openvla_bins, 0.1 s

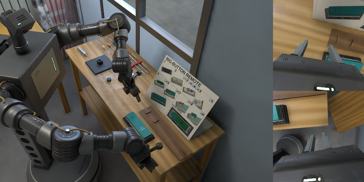R 63 349 1136, 26 50 83, 66 53 -53, 24. L -7 31 1441, 25 56 79, 55 59 -59, 70. Base. Camera 1133, 0 -70 -71

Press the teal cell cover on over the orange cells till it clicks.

done
